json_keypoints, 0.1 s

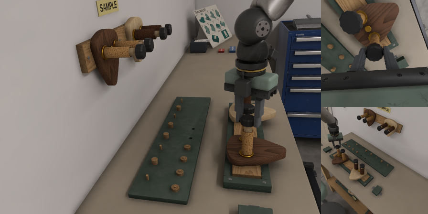R 399 142 153, 0 0 -100, -87 49 0, 37. Base. Camera 430 763 482, 27 -87 -42, -96 -26 -9
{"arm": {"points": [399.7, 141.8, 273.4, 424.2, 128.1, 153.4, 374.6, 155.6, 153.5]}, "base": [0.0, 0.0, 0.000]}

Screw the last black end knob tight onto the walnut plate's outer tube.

{"arm": {"points": [399.9, 141.7, 272.7, 417.3, 126.3, 152.7, 382.0, 157.3, 152.8]}, "base": [0.0, -0.2, 0.000]}
